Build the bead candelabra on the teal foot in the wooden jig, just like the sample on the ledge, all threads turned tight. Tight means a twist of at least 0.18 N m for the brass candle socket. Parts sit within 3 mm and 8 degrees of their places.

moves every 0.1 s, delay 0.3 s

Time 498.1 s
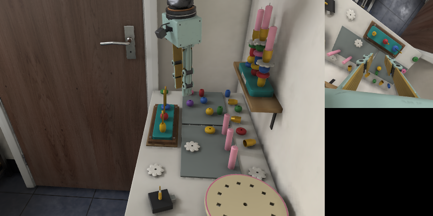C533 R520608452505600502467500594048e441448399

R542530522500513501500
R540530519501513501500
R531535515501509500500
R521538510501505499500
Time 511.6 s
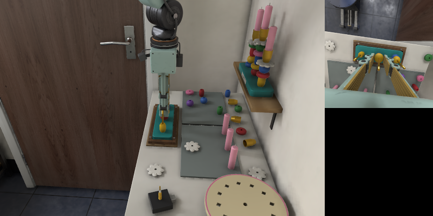C533 R500629451500600500508500600037e441453406

hold
hold
hold
hold
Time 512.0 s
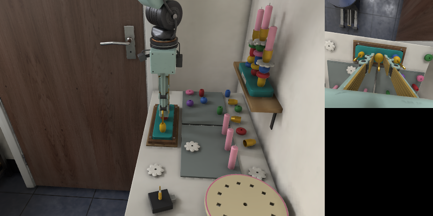C533 R500629451500600500508500600048e441453406

hold
R511489499
R524478500
R532473505
R534479515500500500483
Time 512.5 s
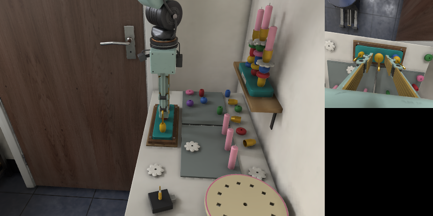C533 R502628451500600500508500600049e441452405

R533491528
R532501538
R529509546
R529511550
